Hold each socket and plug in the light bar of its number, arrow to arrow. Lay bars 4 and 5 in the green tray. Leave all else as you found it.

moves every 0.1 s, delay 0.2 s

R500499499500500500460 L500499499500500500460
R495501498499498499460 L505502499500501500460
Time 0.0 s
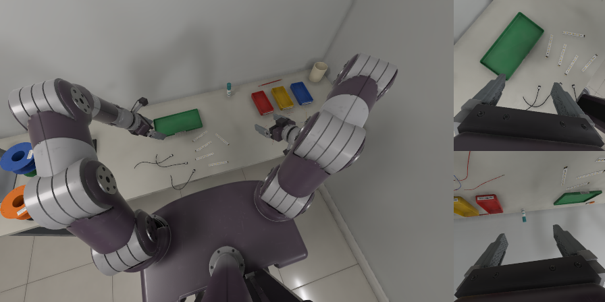C564 R543666366453550573415498447094e569567321 L422672362530590531569502428094e421565304

R488505498497495498460 L513508498501501499460
R481509497495492498474 L520513498501502498466
R476512496494490497500 L525515498501502498500
R472514496492488496500 L531518497502503498500
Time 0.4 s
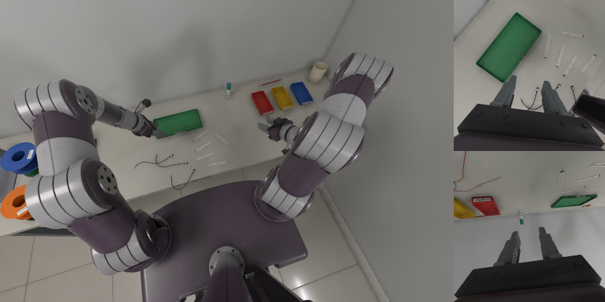C564 R540667365451553569418498443028e568567322 L426674362532590531568502427039e422566305

R468516495491486496500 L535521497502503497500
R466517494491485495500 L538524497502504497500
R465517494490484495500 L540525496503504497500
R464517494490484495500 L539523496503504497500
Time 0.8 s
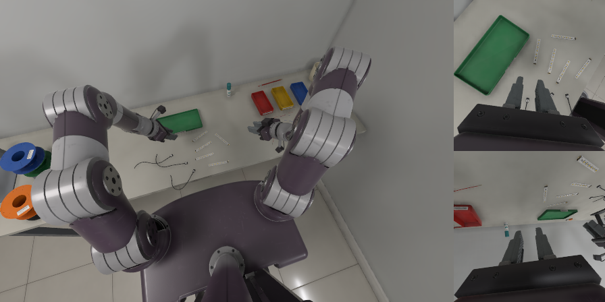C564 R527674364442563552430494429028e560568328 L439683361536588531565500424028e427572307

R465517494490484495500 L536521497502503497500
R465516494490484495500 L532519497502503497500
R466516494490484495500 L527516497502503497500
R466517494491485495500 L522512498502502497500
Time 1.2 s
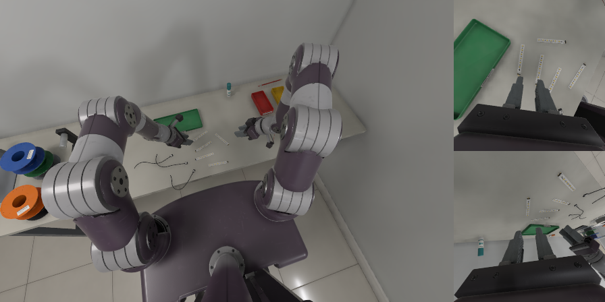C564 R510683362438575523451486414028e545571338 L457694359541585531560500420028e436583310

R467516494491485495500 L517509499
R469515494491486496500 L511506498501501499500
R472513494492487497500
R481508495502480499500
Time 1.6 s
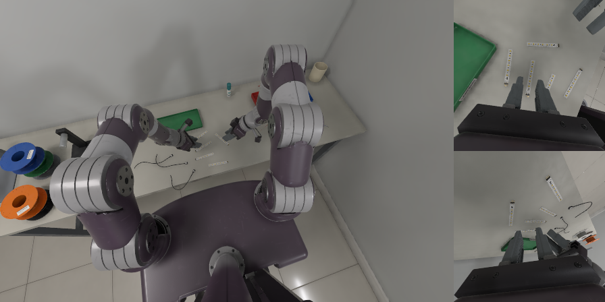C564 R496691360441580498469476408028e531576344 L465699359544584532558500419028e440588310

R492502497517469502500
R498499499526462505500 L500499499
R500499499528460506500
R500499499529460506500
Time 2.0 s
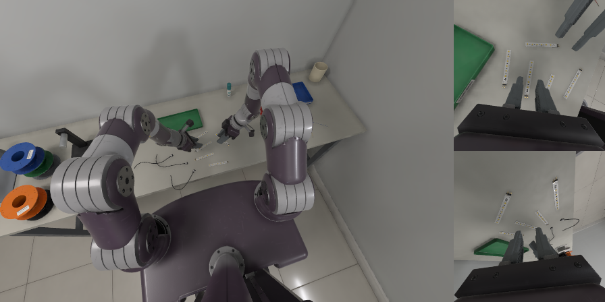C564 R492693359443581489503488401028e527579345 L465699359545584532558500419028e441588310

R500499500529460506500
R500499499529460505500
R500499499529460505500
R500499499528460506500
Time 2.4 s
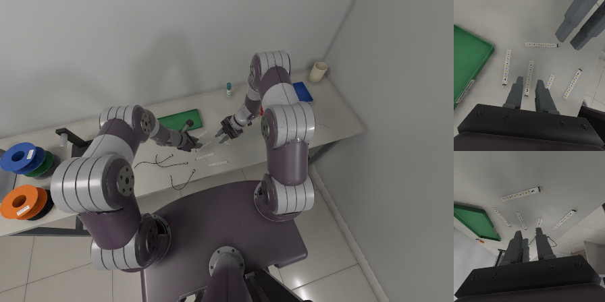C564 R491693359443581489557530424028e527580344 L465699359545584532558500419028e440588310

R500499499528460506500
R500499499529460506500
R500499499529459506500
R500499499529459505500
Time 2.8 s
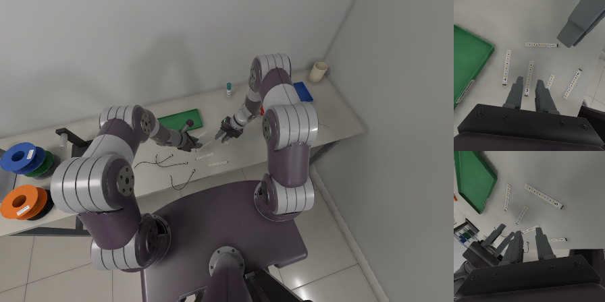C564 R491693359443581489582557496028e527580342 L465699359545584532558500419028e440588310

R500499499528460505500
R500499499528460506500
R500499499528459506500
R500499499529460506500
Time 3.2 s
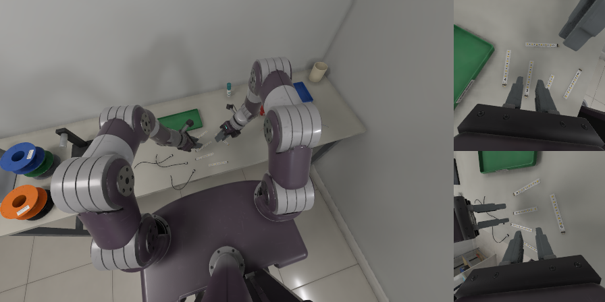C564 R491693359443582489563552557028e527581340 L465699359545584532558500419028e441588310

R500499499529460506500
R500499499528460506500
R500499499528460505500
R496501498520468504500
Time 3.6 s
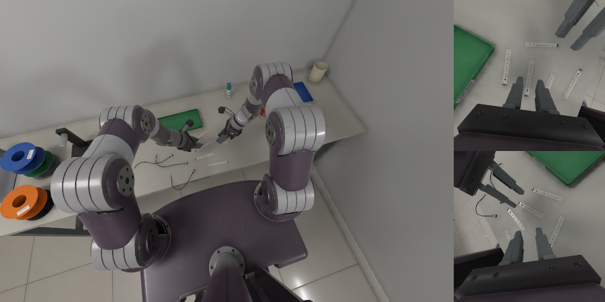C564 R491693359443581489511521597028e528582337 L465699359545584532558500419028e440588310

R489504497507481502500
R486506497498490500500
R488506498496494499500
R493503498497497500500
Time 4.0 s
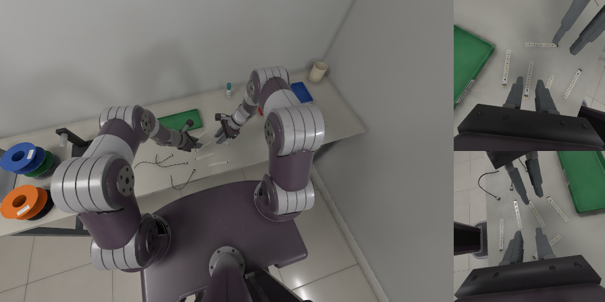C564 R489694359444581484471499596028e526584337 L465699359545584532558500419028e440588310

R497500498499499500500
hold
R500499499
hold
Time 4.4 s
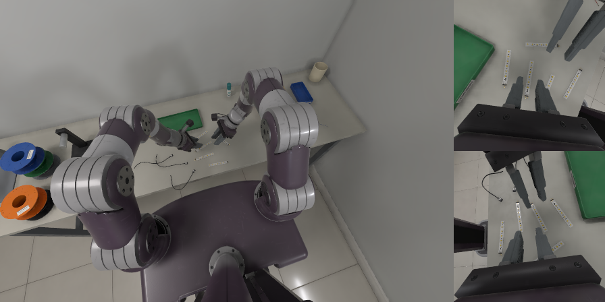C564 R486696358445581479467502594028e523587338 L465699359545584532558500419028e441588310

hold
R500499499
R500498498
hold
hold
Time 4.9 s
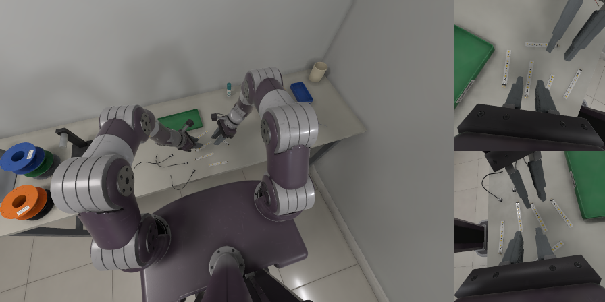C564 R486696358445581479467502594028e523587338 L465699359545584532558500419028e441588310

hold
L502507500500500500494
L504515500
L504519500
L503519501
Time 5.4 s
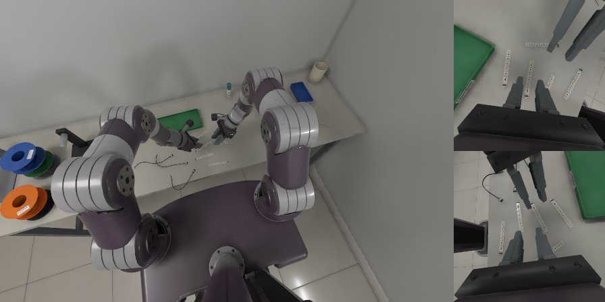C564 R486696358445581479467502594028e523587339 L466700359545584532558500419022e441589311

L502516500
L501511499
L500507499
L500504499
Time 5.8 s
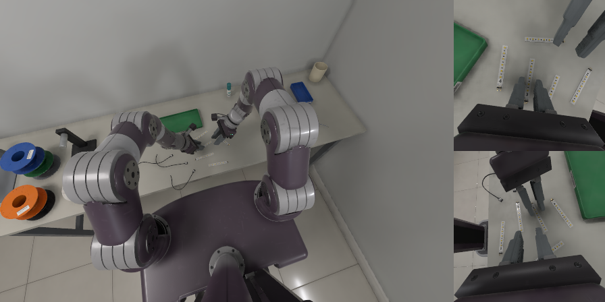C564 R486696358445581479467502594028e523587338 L467709359545584531558500419022e442597312

hold
hold
hold
L500499499500500500478
